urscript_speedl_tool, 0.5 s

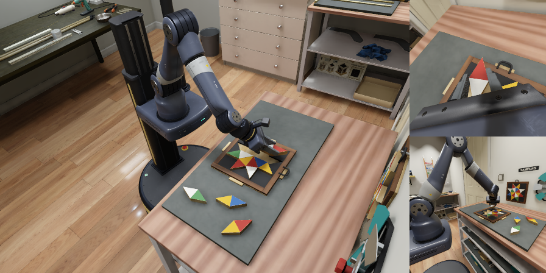R 179 764 707, 72 70 4, 7 -1 -100, 40. Base. Camera 845, -7 69 72, 99 10 0

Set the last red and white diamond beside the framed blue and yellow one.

speedl(in_tool([-0.024, 0.012, 0.000, 0.08, -0.02, -0.04]), a=5)
rq_move(186)
set_base([0.000, 0.000, 0.000])
